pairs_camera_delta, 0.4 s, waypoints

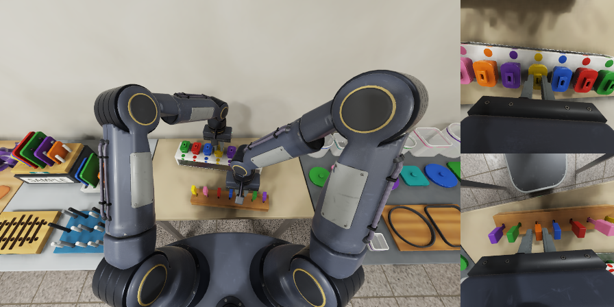R 42 150 687, 0 59 81, -100 -7 5, 20. L -50 -25 803, 0 58 81, -99 -12 8, 15. Base. Camera 748, 0 -59 -81

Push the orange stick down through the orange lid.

R: position x=+0 y=-1 z=+0 rotation rx=-0.1 ry=-0.1 rz=+0.1 grip=-20 | L: position x=+0 y=+1 z=+2 grip=+11 | base forward=+0 left=+0 turn_left=+0.0
